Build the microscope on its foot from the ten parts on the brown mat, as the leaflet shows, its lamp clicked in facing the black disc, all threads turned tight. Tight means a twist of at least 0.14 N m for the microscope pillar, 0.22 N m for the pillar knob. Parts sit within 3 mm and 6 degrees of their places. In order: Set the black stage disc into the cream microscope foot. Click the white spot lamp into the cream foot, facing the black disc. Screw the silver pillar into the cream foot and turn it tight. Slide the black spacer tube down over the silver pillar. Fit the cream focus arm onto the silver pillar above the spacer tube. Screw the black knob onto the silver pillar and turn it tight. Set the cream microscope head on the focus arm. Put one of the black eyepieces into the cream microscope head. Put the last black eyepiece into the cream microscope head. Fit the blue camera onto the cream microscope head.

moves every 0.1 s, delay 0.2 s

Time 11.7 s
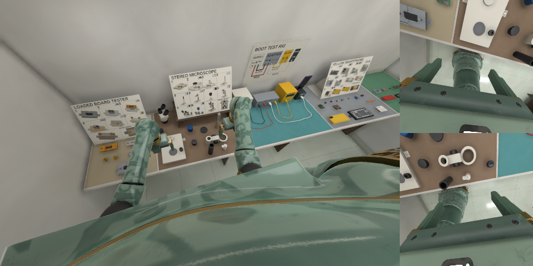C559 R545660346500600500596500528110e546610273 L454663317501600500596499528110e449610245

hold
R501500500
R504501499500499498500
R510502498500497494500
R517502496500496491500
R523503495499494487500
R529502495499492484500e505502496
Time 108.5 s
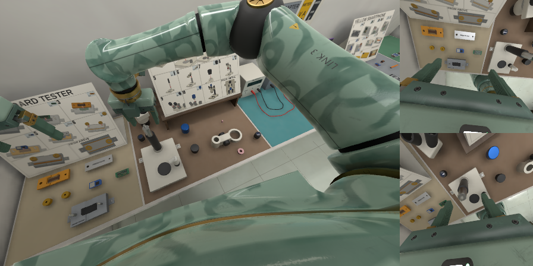C559 R458594318500600501599500517082e530526318 L398580287500600500596500528110e369533221

R558508509500464499500
R558519508500465499500
R556526508499464499500
R554530508499464499500
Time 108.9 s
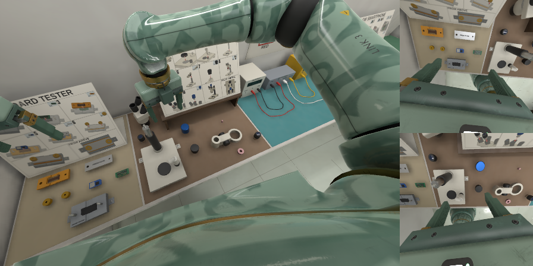C559 R480589321499600501577500563083e552526325 L398580287500600500596500528110e369533221

R553534508500465499500
R550535507500465500500
R548537506500465499500
R547539506500465499500
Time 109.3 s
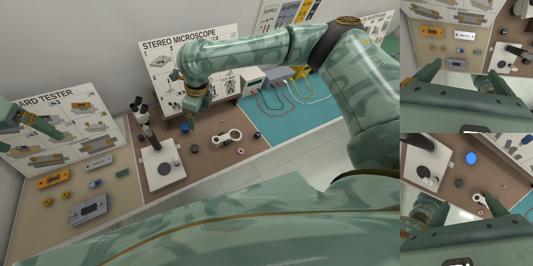C559 R501600325499600500539500592083e576540325 L398580287500600500596500528110e369533221

R543539506500467500500
R539539506500470500500
R530535504501479499500
R521531503501488499500
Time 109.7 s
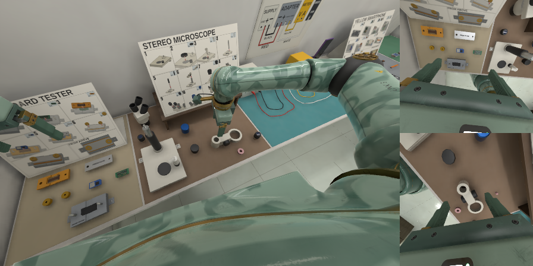C559 R524619329499600500481500598083e595553317 L398580287500600500596500528110e369533221

R510524501500494500500
R503517500
R500509500
hold
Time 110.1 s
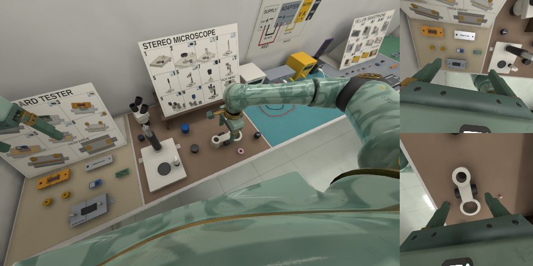C559 R534633330500600500460500591083e602560312 L398580287500600500596500528110e369533221

hold
hold
R500506499
R500514499
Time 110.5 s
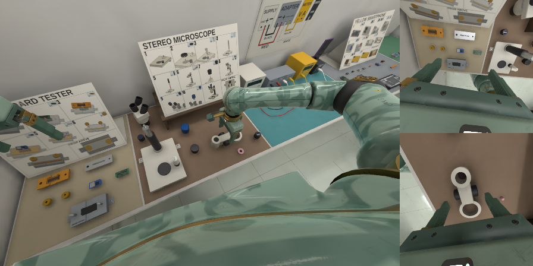C559 R534636330500600500460500591083e601561312 L398580287500600500596500528110e369533221

R500518499
R501519499
R501519500
R500518500
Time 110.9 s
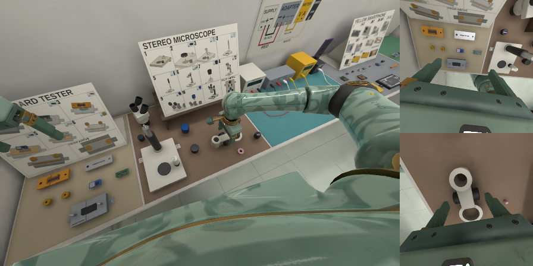C559 R534641330500600500460500591083e600564311 L398580287500600500596500528110e369533221

R499514500
R500510499
R500505499
R501502500
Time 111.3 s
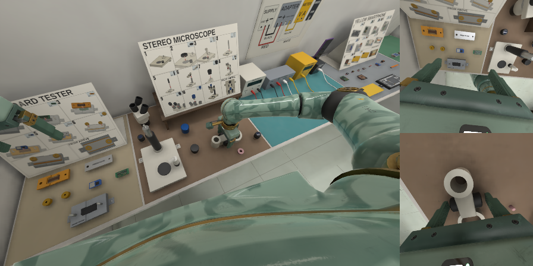C559 R534649330500600500460500591083e599568310 L398580287500600500596500528110e369533221

hold
R500500500
R500500499500501500460
R500500499500501500460
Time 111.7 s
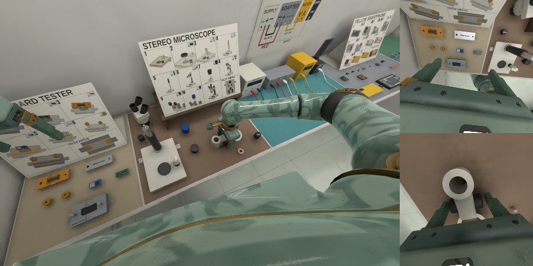C559 R534650330500600500460500591083e598568310 L398580287500600500596500528110e369533221

R500499500500500500460
R500499500501500500490
R500499500501500500490
R500500500500500500490
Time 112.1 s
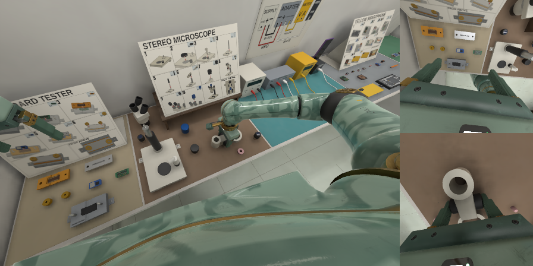C559 R534651330500600500460500592066e598568310 L398580287500600500596500528110e369533221

hold
hold
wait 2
R497484499500502500500
R491469497500506500500
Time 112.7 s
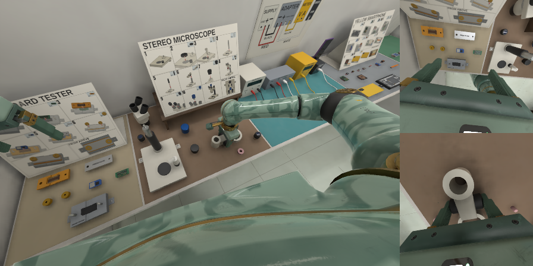C559 R534651330500600500460500592066e598568310 L398580287500600500596500528110e369533221

R480459494500514500500
R470454490500521500500
R462453488500525500500
R458455487500528500500
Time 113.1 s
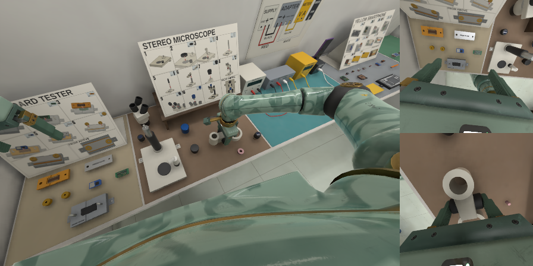C559 R530640329500600500471500596066e597564313 L398580287500600500596500528110e369533221

R456458487500528500500
R456460486500528500500
R455461486500528500500
R454463486500528500500
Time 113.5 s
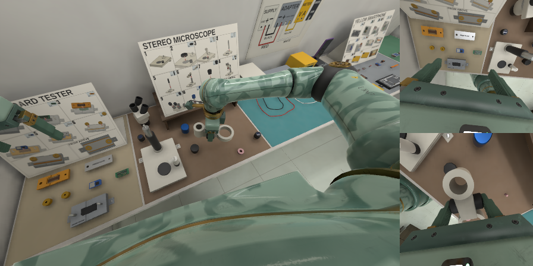C559 R512621323500600500511500599066e584556321 L398580287500600500596500528110e369533221

R453464485500528500500
R452465484500528501500
R452467484500528501500
R452469485500528501500
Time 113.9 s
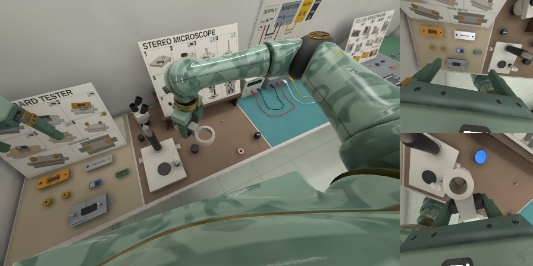C559 R492605317501600500552499585066e563542326 L398580287500600500596500528110e369533221

R451473485500526501500
R454479485500523500500
R463492488500517500500
R474504492501510501500
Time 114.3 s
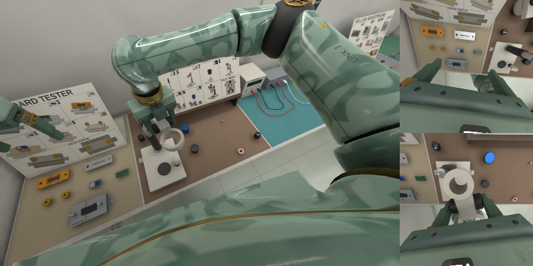C559 R473593311500600500580500560066e541529323 L398580287500600500596500528110e369533221

R487511496500505501500
R497513499
R501509500
hold
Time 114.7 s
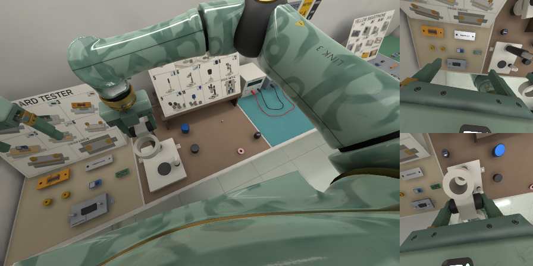C559 R458593306501600500591499540066e529527318 L398580287500600500596500528110e369533221

R501499500
hold
hold
R502502500
R502505499
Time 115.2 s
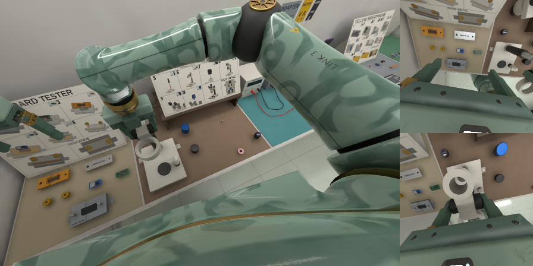C559 R458595306500600500591500540066e529529318 L398580287500600500596500528110e369533221

R502507499
R501508499499500500500
R500508499
R500508500
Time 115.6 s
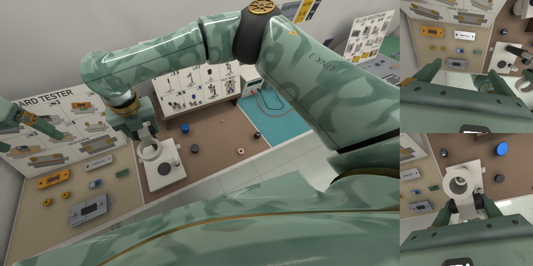C559 R459598306500600500591500540066e529531319 L398580287500600500596500528110e369533221

R501508500
R501508499
hold
hold
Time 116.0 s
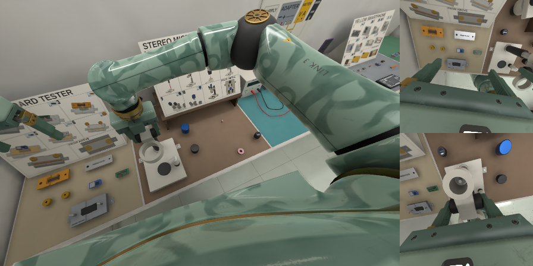C559 R459602306500600499591500541066e529534319 L398580287500600500596500528110e369533221

hold
hold
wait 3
R501507499
R501516499
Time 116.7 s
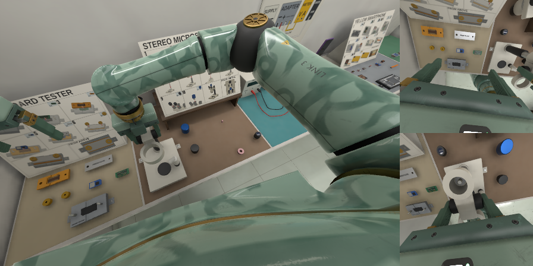C559 R459604306500600499591500541066e529535319 L398580287500600500596500528110e369533221

R501519499e501517500
R501517500
R501513500
R501509499
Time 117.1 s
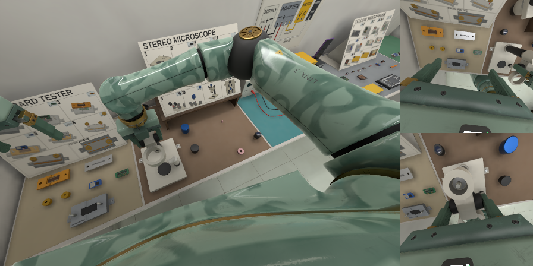C559 R459611306500600499591500541066e529539318 L398580287500600500596500528110e369533221

hold
R501502500500500500500
hold
hold
R501502499500500500511
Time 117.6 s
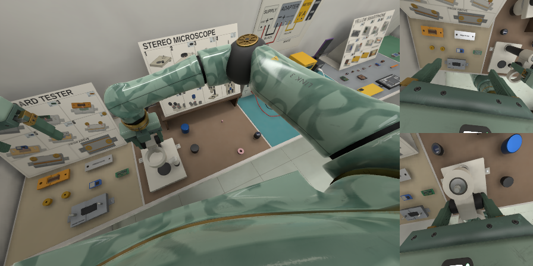C559 R459614306500600500591500541066e528542318 L398580287500600500596500528110e369533221

R501501499
R501500500
R501499500
hold
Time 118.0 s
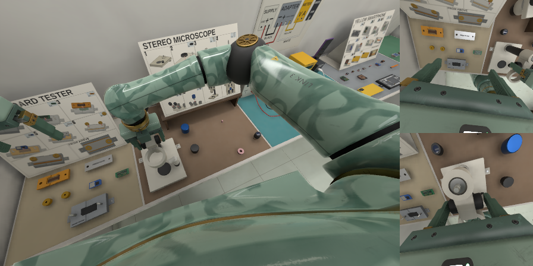C559 R459614306500600500591500541077e528542318 L398580287500600500596500528110e369533221

hold
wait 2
R500483500
R502468500 L503499500
R513468503 L515499504500499500500
